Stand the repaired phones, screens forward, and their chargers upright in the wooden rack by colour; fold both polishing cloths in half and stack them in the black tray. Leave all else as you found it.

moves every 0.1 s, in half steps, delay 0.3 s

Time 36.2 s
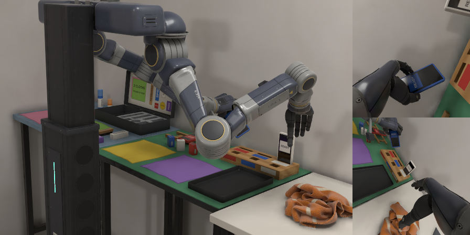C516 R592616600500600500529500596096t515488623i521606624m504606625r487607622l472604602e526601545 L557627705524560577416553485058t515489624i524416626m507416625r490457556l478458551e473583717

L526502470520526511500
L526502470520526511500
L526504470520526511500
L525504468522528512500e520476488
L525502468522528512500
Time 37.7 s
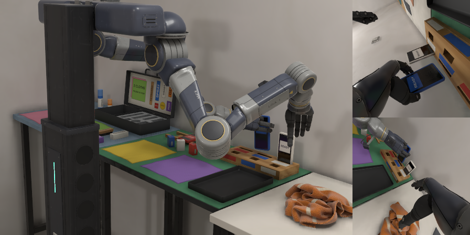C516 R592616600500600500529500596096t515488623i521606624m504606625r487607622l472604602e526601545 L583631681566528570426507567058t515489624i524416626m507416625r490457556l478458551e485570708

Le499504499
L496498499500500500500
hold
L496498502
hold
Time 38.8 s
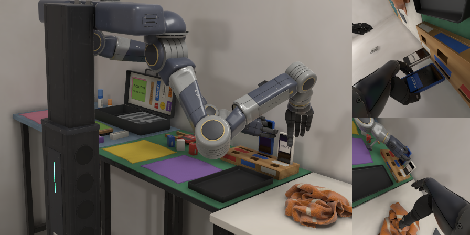C516 R592616600500600500529500596096t515488623i521606624m504606625r487607622l472604602e526601545 L586634680571524566432500574058t515489624i524416626m506416625r490457556l478458551e486571706

L496506499
L496508499
L497508500
L497508500
L497508500
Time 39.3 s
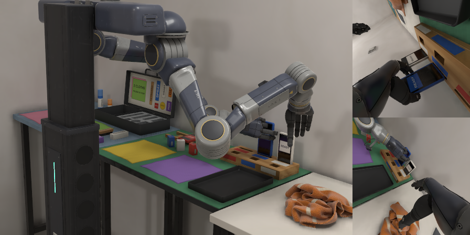C516 R592616600500600500529500596096t515488623i521606624m504606625r487607622l472604602e526601545 L586636680570526566431498573058t516489625i524416626m505416626r490457556l478458551e486572706

L497506500
L497506500
L496508499t502465492i499518498m500517497
L497508500
L497506500
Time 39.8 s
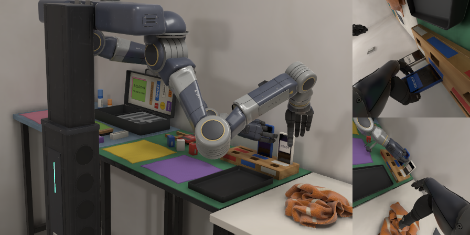C516 R592616600500600500529500596096t515488623i521606624m504606625r487607622l472604602e526601545 L586639680570526566432498573058t516489625i524416626m505416626r490457556l478458551e486574705

L497506500
L497506500
L497504500
hold
hold
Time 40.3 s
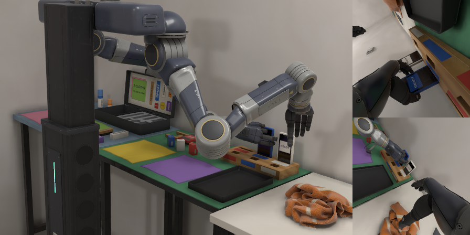C516 R592616600500600500529500596096t515488623i521606624m504606625r487607622l472604602e526601545 L586642680570526566432498573058t516489624i524416626m506416626r490457556l478458551e486576704

Lt500482498i500509500m500509499
Lt501500500i500501500m500501500
Lt500501500i500499500m500499500
Lt500502500i500497500m500497500
Lt500503500i500496500m500496500
Lt500509500i500493500m500493500r500501502l500501502
Lt500506500i500496500m500496500r500503503l500501504
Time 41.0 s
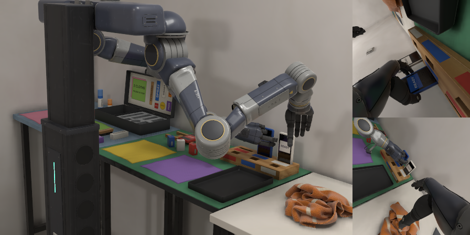C516 R592616600500600500529500596096t515488623i521606624m504606625r487607622l472604602e526601545 L586642680570526566432498573062t516492624i524414626m506415626r490457556l478458551e486576703

Lt500502500i499500500m500499500r500501505l500501503
L491496495t500498500m500501499r500501503l501502503
L481492488497498500500r500500502l501502503
L470490485494494500500r500500502l501501503e500494506
L459490483490490496500r500500502e497500506
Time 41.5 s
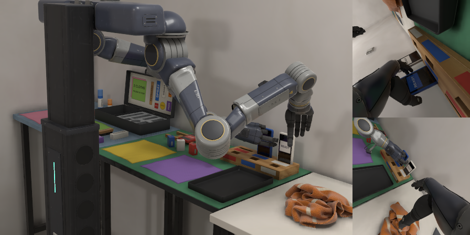C516 R592616600500600500529500596096t515488623i521606624m504606625r487607622l472604602e526601545 L586642680570526566432498573074t515498625i524409626m506410626r490459560l478460555e486576704

L454492487484484493500r500500502l500500502
L456494497479478493500r500500502
L458496504477474495500r500500502
L456496505476472494500r500500502
L458498507477472492500
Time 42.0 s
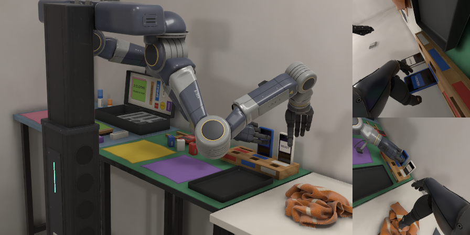C516 R592616600500600500529500596096t515488623i521606624m504606625r487607622l472604602e526601545 L576640676564531570425508565071t516497625i523410626m506410625r490459563l479462559e484576706

L458498507477474492500e490520502
L458496507476474494500
L458496507476472494500
L458498507477472492500
L458498507477474492500
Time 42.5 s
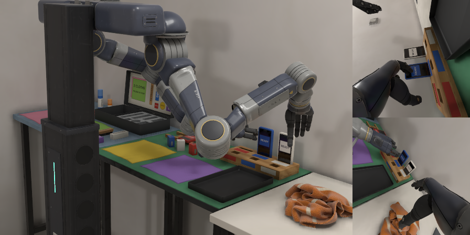C516 R592616600500600500529500596096t515488623i521606624m504606625r487607622l472604602e526601545 L564640678548545575412525541071t516497625i523410626m506410625r490459566l478462559e480583708

L458496507477474492500
L456496508476474494500
L461496512477472492500e486518500
L464498515479472491500e487518499
L469502521481472491500e486520498
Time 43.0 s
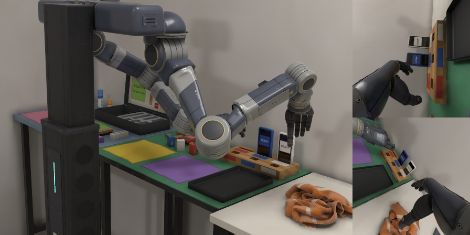C516 R592616600500600500529500596096t515488623i521606624m504606625r487607622l472604602e526601545 L553640680532560573408538510071t516497625i523410626m506410625r490459566l478462559e476590709

L475502529484470488500e486520498
L480502533486470486500
L481504534487470485500
L481504537487470485500
L481502537487470485500
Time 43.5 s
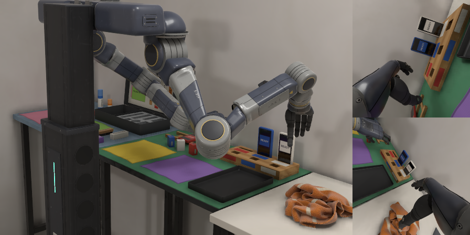C516 R592616600500600500529500596096t515488623i521606624m504606625r487607622l472604602e526601545 L544641685519571568414546477071t516497625i523410626m506410625r490459566l478462559e471595709

L481502537487470485500
L481504537487470485500
L481504537487470485500e490510499
L481502537487470485500
L481502537486470486500
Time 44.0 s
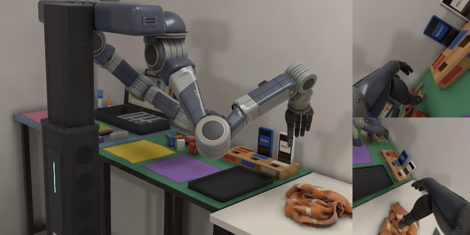C516 R592616600500600500529500596096t515488623i521606624m504606625r487607622l472604602e526601545 L539642695511578562432552448071t516497625i523410626m506410625r490459566l478462559e466600709

L481504537486470486500
L481504537487468485500
L481504537487468485500
L480504536487470485500
L478502537487470485500
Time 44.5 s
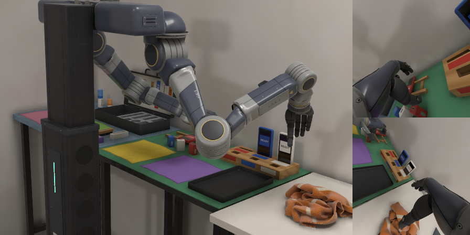C516 R592616600500600500529500596096t515488623i521606624m504606625r487607622l472604602e526601545 L534644707505585553462550422071t516497625i523410626m506410625r490459566l478462559e461605709

L480504539486470486500e490504504
L481504537486470486500e492502506
L481502537487470485500
L480504536488470486500
L478504537487470485500
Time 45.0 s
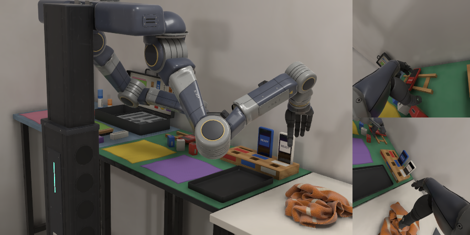C516 R592616600500600500529500596096t515488623i521606624m504606625r487607622l472604602e526601545 L529645716504590543490543410071t516497625i523410626m506410625r490459566l478462559e458607709

L480504539487470485500
L481504537487470485500
L478504537487470485500
L478504537486470486500
L480504536486470486500
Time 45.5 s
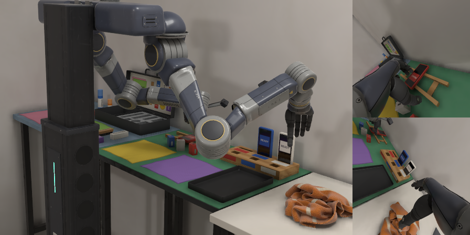C516 R592616600500600500529500596096t515488623i521606624m504606625r487607622l472604602e526601545 L524647727507595531526529408071t516497625i523410626m506410625r490459566l478462559e454609710

L478502537487470485500e492498509
L478504537487470485500
L481506537487472485500
L484510534488474486500
L488512527490480490500
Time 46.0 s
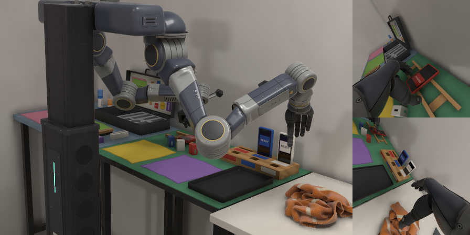C516 R592616600500600500529500596096t515488623i521606624m504606625r487607622l472604602e526601545 L520648736512597522552513416071t516497625i523410626m506410625r490459566l478462559e451610711

L495512520494488494500
L497508511497494497500
L499502504
hold
hold
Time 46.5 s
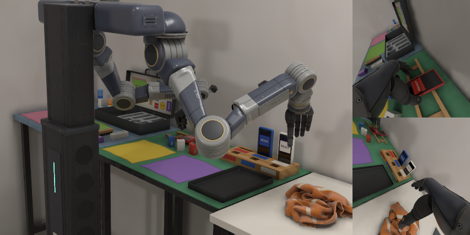C516 R592616600500600500529500596096t515488623i521606624m504606625r487607622l472604602e526601545 L517652743517597516568500426071t516497625i523410626m506410625r490459566l478462559e449610711

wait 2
L497506497501500499500
L497514497
L497522497
L500526497503500500500
L499526499
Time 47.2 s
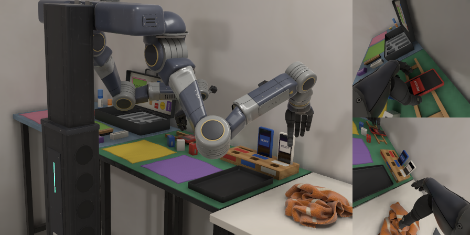C516 R592616600500600500529500596096t515488623i521606624m504606625r487607622l472604602e526601545 L517653743518597516568500427071t516497625i523410626m506410625r490459566l478462559e449610711

L496524499
L496518499
L499510499
L500504500
hold
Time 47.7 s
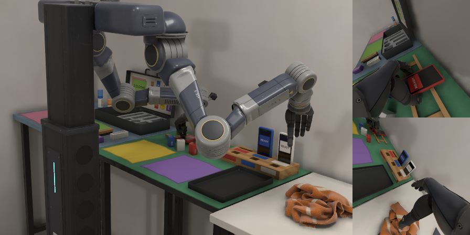C516 R592616600500600500529500596096t515488623i521606624m504606625r487607622l472604602e526601545 L517660743518597517568501427071t516497625i523410626m506410625r490459566l478462559e449612709

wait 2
Lt499492500i500507500m500508500
Lt499489500i500510500m500512500
Lt500489500i500510500
Lt500494500i500500499m500502500
Lt501478498i499506500m500508498r500500498l501499498
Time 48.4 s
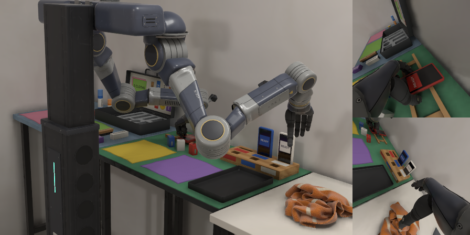C516 R592616600500600500529500596096t515488623i521606624m504606625r487607622l472604602e526601545 L518661743518597517568501427063t515493625i523414626m506415625r490459566l478462559e449612709

Lt503464493i499514499m500515496r500500497
L497496500t503462491i499517498m500518495r500500497l501499497
L496492502t503461490i499521497m500522494r500500497
L497486500500502500500r500500497l500500498
L500478497501504501500r500500497l500500498
L505474491504510504500r500500497l500500498
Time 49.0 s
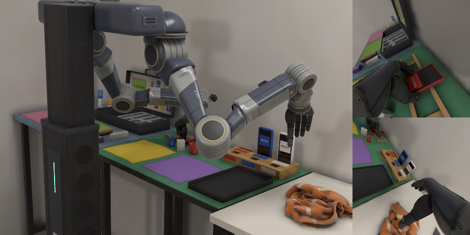C516 R592616600500600500529500596096t515488623i521606624m504606625r487607622l472604602e526601545 L518660742518597517568501426058t515489625i524416626m506416625r490459563l479460556e449612709

L512476487509518508500e510488510
L517480483512524511500i498520497m499521495r500499497l500499498
L518482481513528512500t503463491i498519497m499520495
L519482480514530514500
L519482480514530514500t503464491r499499499l500499499
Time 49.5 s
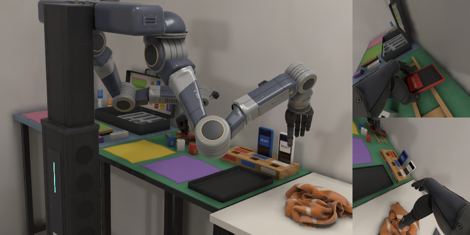C516 R592616600500600500529500596096t515488623i521606624m504606625r487607622l472604602e526601545 L519656741516597519561506421058t515489625i524416626m507417625r490459559l479460554e450611710

L518482478513530515500
L518482478512530514500
L518482481513528512500t502464492i499517498m500518496r500499499
L518482481514528514500
L519482480514530514500
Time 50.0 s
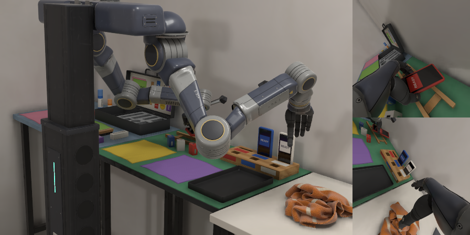C516 R592616600500600500529500596096t515488623i521606624m504606625r487607622l472604602e526601545 L525651736509595528535524409058t515490624i523417625m506417625r490458556l478459551e453609711

L518482478513530512500t503465492e509488511
L518482478513530512500
L518482481513530512500
L518482481514530514500
L516484480514528514500
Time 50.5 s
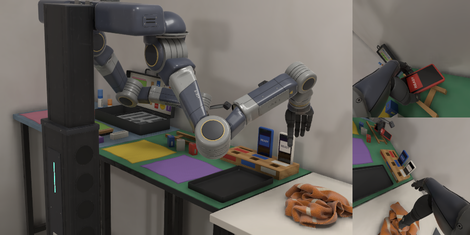C516 R592616600500600500529500596096t515488623i521606624m504606625r487607622l472604602e526601545 L531646730505592539505538408058t515490624i524417625m506417625r490457556l478458551e455607712

L518484478513528512500
L518482478512530514500
L516482480513530515500
L516484480514530514500e506480514
L516482480513530512500e507478515
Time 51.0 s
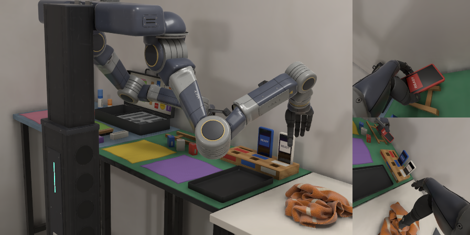C516 R592616600500600500529500596096t515488623i521606624m504606625r487607622l472604602e526601545 L537641725506586550470549418058t515490624i524417625m506417625r490457556l478458551e457603715

L517482483513530512500
L516484480512530514500
L516482480512528514500
L516482480513528512500
L516482480514530514500
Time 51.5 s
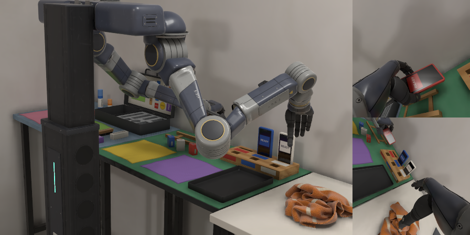C516 R592616600500600500529500596096t515488623i521606624m504606625r487607622l472604602e526601545 L542637720510581558444553436058t515490624i524417625m506417625r490457556l478458551e458599718

L516482480514530514500
L517482483513530512500e508470518
L515484481513530512500
L515484481514530514500
L515488481516528512500
